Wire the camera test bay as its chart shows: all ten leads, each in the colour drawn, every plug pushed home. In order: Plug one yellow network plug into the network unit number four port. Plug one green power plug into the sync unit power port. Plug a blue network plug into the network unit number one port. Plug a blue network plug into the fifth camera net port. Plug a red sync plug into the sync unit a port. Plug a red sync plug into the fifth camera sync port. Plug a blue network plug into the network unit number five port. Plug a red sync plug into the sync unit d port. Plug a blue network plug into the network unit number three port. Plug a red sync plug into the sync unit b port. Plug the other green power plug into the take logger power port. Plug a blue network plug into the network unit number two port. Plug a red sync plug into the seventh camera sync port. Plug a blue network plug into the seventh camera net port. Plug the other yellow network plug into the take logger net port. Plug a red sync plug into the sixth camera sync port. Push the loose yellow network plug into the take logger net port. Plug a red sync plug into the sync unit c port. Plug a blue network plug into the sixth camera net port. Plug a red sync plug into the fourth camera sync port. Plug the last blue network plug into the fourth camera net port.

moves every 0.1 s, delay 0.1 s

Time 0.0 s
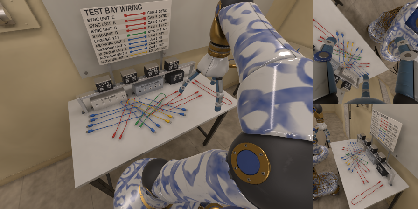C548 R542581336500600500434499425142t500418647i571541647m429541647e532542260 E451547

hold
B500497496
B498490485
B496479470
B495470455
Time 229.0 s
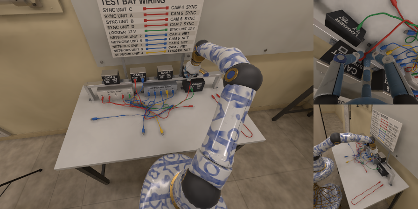C551 R553637421497595531404506472005t500486646i507506644m496507644e560563322 E492550

R498500508
R498500508
hold
hold
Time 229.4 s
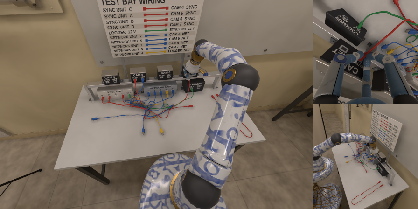C551 R553637422497595531404506473005t500486646i507506644m496507644e560564323 E492550

hold
R500500501
R500500498
R500500498
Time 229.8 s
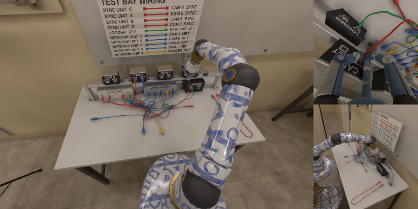C551 R553637422497595532404506473005t500486646i507506644m496507644e560564323 E492550

hold
Rt500517491i484489488m515487487
hold
Ri483488487m516487487
Rt500512494i489491492m510491492
Rt500502498i502499499m497498499
Rt500494500i511504502m487504502
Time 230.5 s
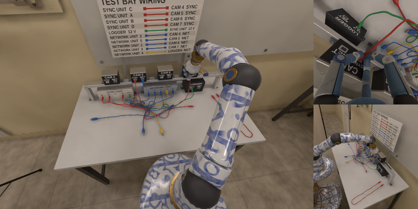C551 R553637421497595532404506472006t500485646i507506644m494506644e560563322 E492550

Rt500494500i513505502m487504502
Rt500494501i513505503
R500499501t500497501i506502502m491503502
Rt500499500i501500500m491503502
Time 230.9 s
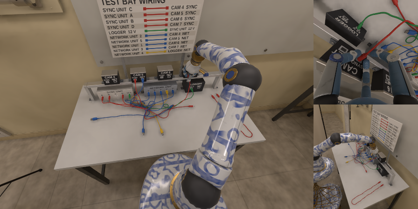C551 R553637421497595532404506472025t500478647i520511647m487510645e560563322 E492550

Rt500501500m490503503
R499499500i499500500m489502503
R500498497m489502503
R501491489m489501502
R503482480t500497500i502501500m491501501
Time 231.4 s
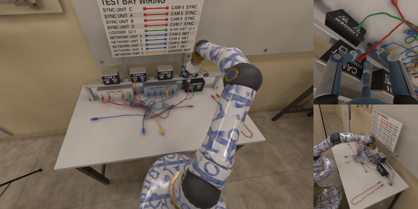C551 R553636420497595532404506472028t500479647i519511647m481512647e560562321 E492550

R504480470499502500500m499500500
R504484465499505500500m504500499
R503494461498511500500m505499499
R503504458497516500500
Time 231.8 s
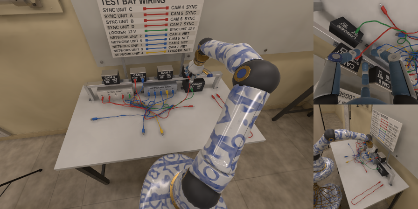C551 R555629408499595532403507477034t500476647i521512647m477513647e559550307 E492550

R503516458496522501500e488481477
R503525461496526501500e487487485
R502531466496528501500
R500533471496528501500
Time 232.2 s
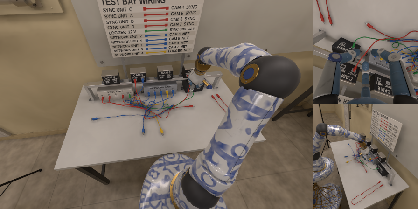C551 R556636392507596528400505505033t500476647i521512647m478512647e555544300 E492550

R500534476496528501500
R501534479496528502500
R501532484497526502500
R500528488498522501500
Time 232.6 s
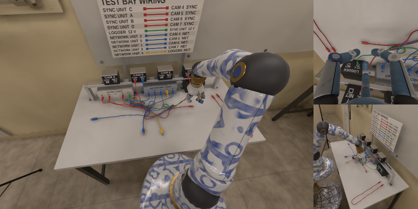C551 R556651380515597518412504548033t500476647i521512647m479512647e549545304 E492550

R499520493498516501500
R499514496499510501500
R500507498500505500500
hold
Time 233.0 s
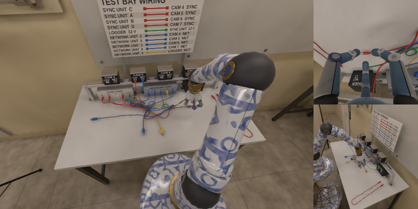C551 R556659378516598513423504564033t500476647i521512647m479512647e548546307 E492550

hold
hold
R495508512507499508500t500503500i497498500m503499500
R491517523514498514500t500505500i495497500m505497500
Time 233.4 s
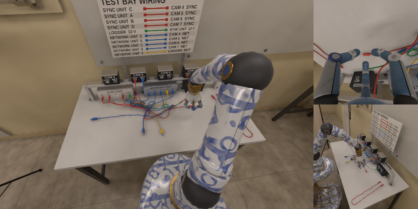C551 R556660378516598514424503565033t500476647i521512647m479512647e549547308 E492550

R493521526515498515500t500505500m505497500
R493520523512498512500t500505500i495497500m505497500
R495518517508499507500t500505500i495497500m505497500
R497516512504499504500t500505500i495497500m505497500
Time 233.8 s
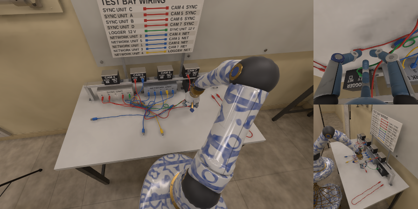C551 R553667388499595530424480562021t500482647i516509647m484509647e556551311 E492550

R498514508t500505500i495497500m506497500
R500513506t500505500i495497499m506497499
R499512504501500500500t500505500i495497499m506497499
R499510504t500505500i495497500m505497500
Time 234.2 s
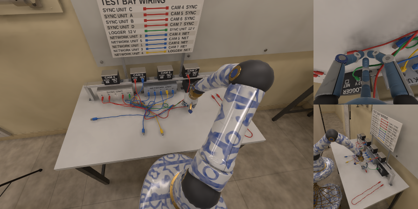C551 R552674392495594533425475561006t500489647i510505647m491505647e559557316 E492550

R499508503t500505500i496498500m504498500
R500505502t500505500i495498500m505497500
R500505500t500506499i494497499m506496499
R500506498t500507499i494496499m507496499
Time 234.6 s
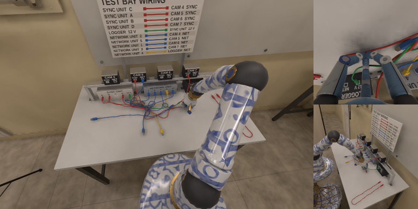C551 R551677393495594534425474561000t500492648i507504648m493504648e559558318 E492550

R501505491t500505498i495497497m506496497
R501504483t500511495i487492492m514491491
R501503478t500516491i480486486m522486484
R502502477t500518489i478484483m526484481
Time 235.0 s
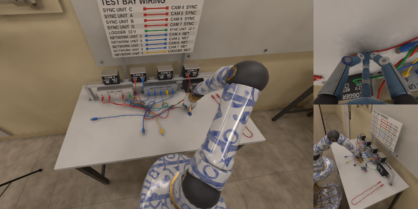C551 R552678389495594534425474560000t500495648i504505648m493504650e558556316 E492550

R503502477i479485484
R503502477
R502501477
R502501477
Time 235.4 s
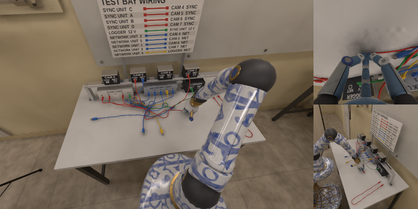C551 R552678380495594535425474560000t500496647i503506648m493504649e558553311 E492550

R502501478
R502501477
R502501477
R502501477
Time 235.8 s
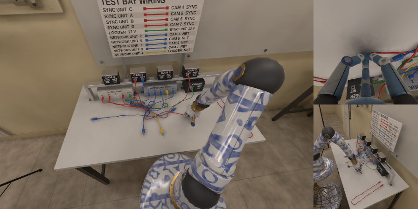C551 R553678371495594535425474560000t500496647i503506648m493504649e557549307 E492550

R502501478
R502501478
R502501478
R502501480
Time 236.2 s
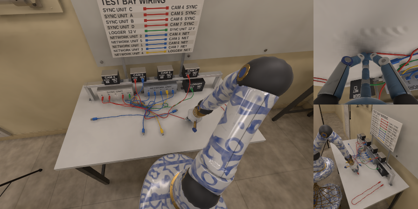C551 R554678362495594534425474560000t500496647i503506648m493504649e557547303 E492550

R502501485
R501499489t500517490m525486482
R501490490t500509494i488489490m517491488
R502480490t500493498i505499497m500501495
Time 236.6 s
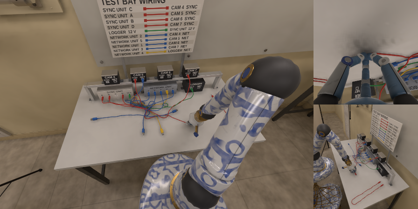C551 R554678356495594534425474560000t500495647i503506648m493504649e557545299 E492550

R502476491499501500500t500482499i516506499m488508497
R502478493499503499500t500483500i516507500m486509499
R502484496497509499500m488507501
R502490499495515498500
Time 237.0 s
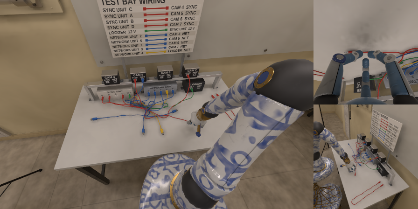C551 R555669353498594533427476563025t500478647i517510646m483510646e555540289 E492550

R502495502494519498500
R503497504493522498500
R504498504492524498500
R504499505491524498500e490504515
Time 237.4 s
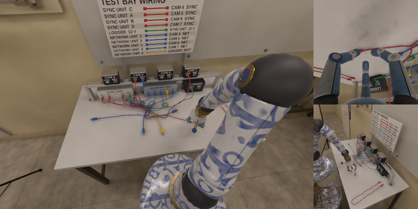C551 R556667353507596525444483581032t500476647i520512647m479512647e547539292 E492550

R504499505491524499500e496506516
R505499504491524499500e499507516
R505500504492523500500
R505500504493521501500
